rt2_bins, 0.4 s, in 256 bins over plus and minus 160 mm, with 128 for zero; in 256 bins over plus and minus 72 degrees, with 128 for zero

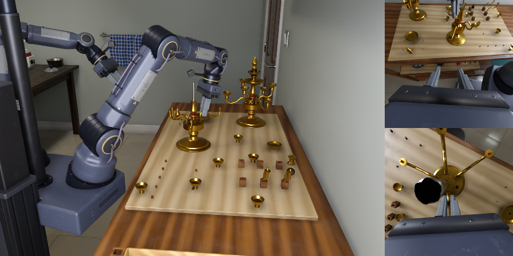R 437 -414 144, -16 16 -97, 71 71 0, 7. L 418 -67 229, 7 -68 -73, -99 -10 0, 42. Base. Camera -794 -830 581, 87 33 -36, 35 -94 0

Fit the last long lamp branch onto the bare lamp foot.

0 128 128 118 128 128 128 254 128 128 128 128 128 128 157 128 128 128
